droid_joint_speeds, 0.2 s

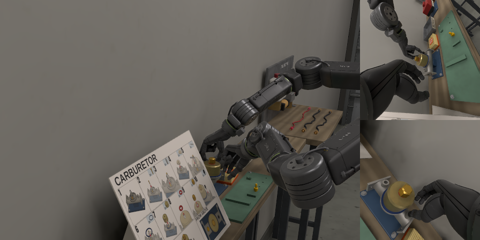R joints 87 22 -113 81 54 -44 68, 613 -44 89, -1 0 -100, 97 26 0, 20, tips 13 23 104, 20 56 105, 6 56 105, -8 34 55, -18 33 50. L joints 47 54 -67 124 30 -51 10, 495 128 129, 44 13 -89, -52 84 -14, 26, tips 12 -20 104, 20 -59 105, 5 -59 105, -8 -34 55, -18 -33 50. Torso joints 859. Base. Camera 95 1419 661, 39 -88 -27, -91 -42 5

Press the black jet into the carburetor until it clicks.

[-0.06, -0.03, 0.00, -0.09, -0.02, 0.05, -0.02, 0.75, 0.000, 0.000, 0.000, 0.000, 0.000, 0.000, 0.000, 0.000, 0.000, 0.000, 0.000, 0.000, 0.000, 0.000, 0.000, 0.01, -0.02, -0.01, -0.04, 0.03, 0.01, -0.02, 0.68, 0.000, 0.000, 0.000, 0.000, 0.000, 0.000, 0.000, 0.000, 0.000, 0.000, 0.000, 0.000, 0.000, 0.000, 0.000, -0.001, 0.000, 0.000, 0.00]
